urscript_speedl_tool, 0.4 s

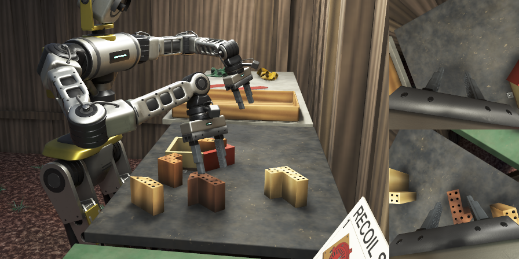R 42 393 1038, 20 94 -27, -81 0 -59, 60. L 190 353 1596, 32 95 -1, -66 22 -72, 48. Base. Camera 505, 0 27 96, 100 1 0

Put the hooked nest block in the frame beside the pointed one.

speedl(in_tool([0.001, 0.001, 0.030, -0.01, 0.02, 0.00]), a=5) # right
rq_move(117) # right
speedl(in_tool([0.000, -0.001, -0.001, 0.00, 0.00, 0.00]), a=5) # left
rq_move(143) # left
set_base([0.000, 0.000, 0.000])
